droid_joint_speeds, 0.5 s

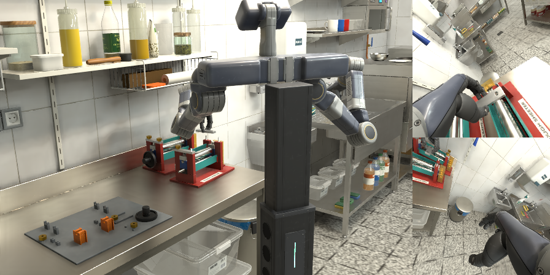R joints 99 52 -31 115 74 -116 -14, 282 -463 361, 0 0 -100, 100 1 0, 70, tips 15 4 124, 24 89 126, 6 89 125, -10 41 65, -22 39 59. L joints 2 63 -29 48 49 -75 -37, 656 17 237, 0 -1 -100, -55 84 -1, 19, tips 15 -29 124, 24 -63 126, 7 -63 125, -10 -43 56, -22 -42 51. Torso joints 784. Base. Camera -1357 740 768, 91 -33 -26, -35 -94 -3

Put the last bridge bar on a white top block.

[0.00, 0.00, 0.00, 0.01, 0.00, 0.00, 0.01, 0.27, 0.000, 0.000, 0.000, 0.000, 0.000, 0.000, 0.000, 0.000, 0.000, 0.000, 0.000, 0.000, 0.000, 0.000, 0.000, -0.26, 0.17, 0.04, -0.56, 0.02, 0.31, -0.14, 0.96, 0.000, 0.000, 0.000, 0.000, 0.000, 0.000, 0.000, 0.000, 0.000, 0.000, 0.000, 0.000, 0.000, 0.000, 0.000, 0.000, 0.000, 0.000, 0.000]
